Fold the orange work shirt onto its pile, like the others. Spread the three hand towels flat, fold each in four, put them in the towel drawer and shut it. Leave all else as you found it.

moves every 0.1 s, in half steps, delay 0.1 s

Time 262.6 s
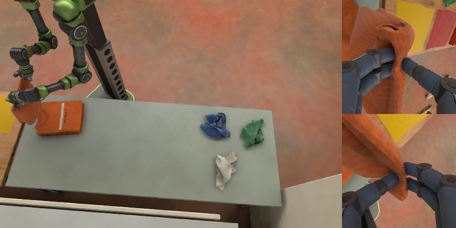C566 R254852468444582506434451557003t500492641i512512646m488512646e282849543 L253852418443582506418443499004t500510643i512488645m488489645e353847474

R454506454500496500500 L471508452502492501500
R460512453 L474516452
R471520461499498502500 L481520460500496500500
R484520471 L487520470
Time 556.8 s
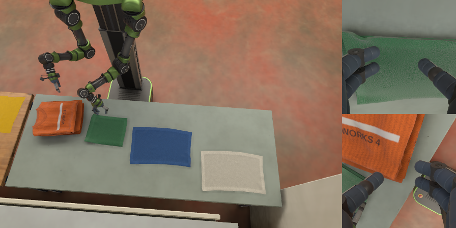C566 R297891471498597474459523588040t500471645i512528646m488528646e340887556 L372931441508597478599489490050t500534645i512467647m488467646e414875513

hold
R502498501
hold
R503498499 L504500502
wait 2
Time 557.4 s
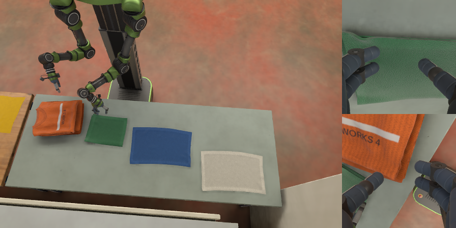C566 R297891471498597474459522588040t500471645i512528646m488528646e339887556 L372931441508597478599489490050t500534645i512467647m488466647e414875514

R504498502
hold
hold
B503498500
B513491499
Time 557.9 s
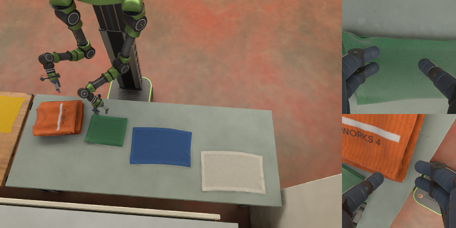C566 R297891471497597474459522588040t500471645i512528646m488528646e339887556 L372931441508597478599489490050t500534645i512467647m488466647e414875513

B526482499
B537475498
B543471498
B543470498
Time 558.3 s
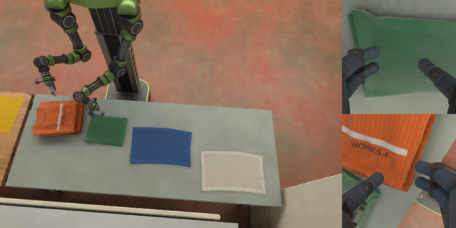C566 R286891458497597474459522588040t500471645i512528646m488528646e328887543 L360931428508597478599490489050t500534645i512467647m488466647e402875499

B538474498
B527481498
B514490499
hold
